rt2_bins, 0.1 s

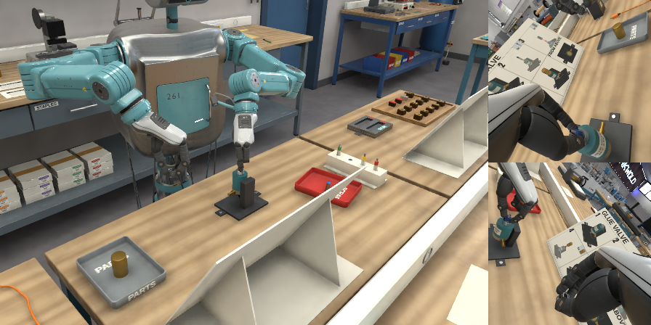R 609 -281 208, 0 0 -100, 70 71 0, 4, tips 15 35 124, 24 53 126, 6 54 125. L 554 -52 126, 0 0 -100, -87 50 0, 1, tips 16 -35 124, 16 -58 125, 7 -45 63. Base. Camera 1331 -608 660, -71 52 -48, 57 82 3

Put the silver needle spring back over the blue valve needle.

0 128 129 128 128 128 128 255 128 128 128 128 128 128 128 128 128 128 128 129 128 128 129 249 128 129 128 128 127 128 128 128 128 128 128 128
